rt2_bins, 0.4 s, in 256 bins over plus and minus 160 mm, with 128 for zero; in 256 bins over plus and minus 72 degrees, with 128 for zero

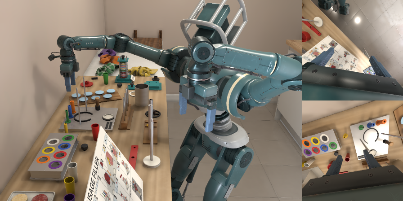R 544 -399 256, 0 0 -100, -57 -82 0, 65. L 400 338 389, 0 0 -100, 0 100 0, 110. Base. Camera 928 938 826, -48 -76 -43, -85 53 1

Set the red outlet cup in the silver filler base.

0 124 165 121 128 128 152 70 128 128 128 128 128 128 0 128 128 128
